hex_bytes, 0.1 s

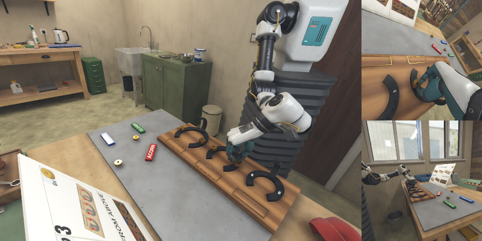R 204 397 442, 1 100 2, -100 1 4, 0, tips 13 35 123, 16 55 123, 6 45 63, -10 43 56, -21 42 52. Base. Camera 447, 2 50 87, 100 -5 0

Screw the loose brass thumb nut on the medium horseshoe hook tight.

7FE8067FA800800800FFF80F7F57FC800800800800800800800800800800800800800800800
